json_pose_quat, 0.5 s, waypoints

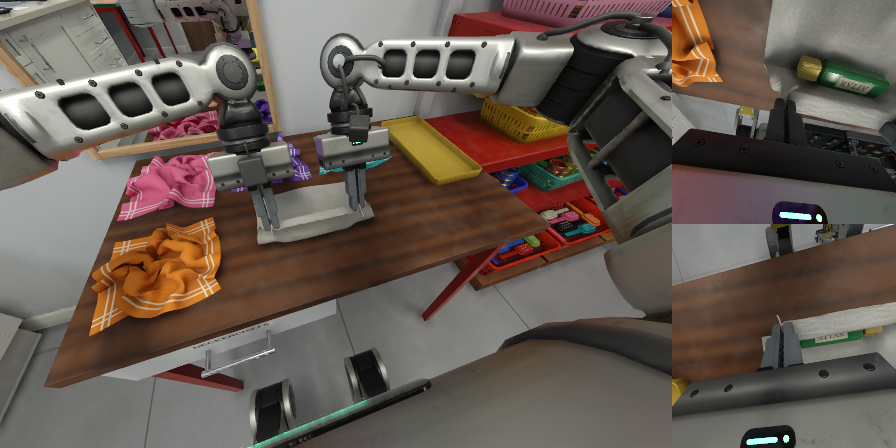R 384 -147 809, -39 0 -92, -2 100 1, 3. L 383 10 809, -39 -1 -92, 2 -100 0, 3. Base. Head -17 50. Camera 113 -23 1100, 61 -19 -77, -30 -96 0
{"right": {"position": [0.384, -0.147, 0.809], "rotation": [0.199, 0.011, -0.980, -0.001], "gripper": 0.003}, "left": {"position": [0.383, 0.010, 0.809], "rotation": [0.004, 0.979, 0.010, -0.201], "gripper": 0.003}, "base": [0.000, 0.000, 0.000], "head": [-0.300, 0.876]}

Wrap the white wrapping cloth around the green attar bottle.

{"right": {"position": [0.422, -0.146, 0.794], "rotation": [0.289, 0.010, -0.957, 0.004], "gripper": 0.005}, "left": {"position": [0.421, 0.011, 0.794], "rotation": [0.002, 0.957, 0.011, -0.290], "gripper": 0.005}}
